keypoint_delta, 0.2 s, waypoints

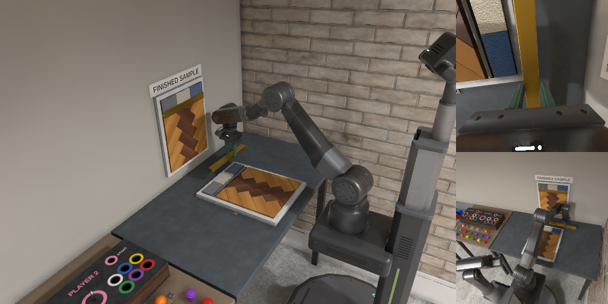R -25 879 1555, 0 100 0, -81 0 59, 31. Base. Camera 946, -2 49 87, 100 5 0

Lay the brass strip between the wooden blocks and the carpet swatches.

R502485453493499505509499492 B500500500
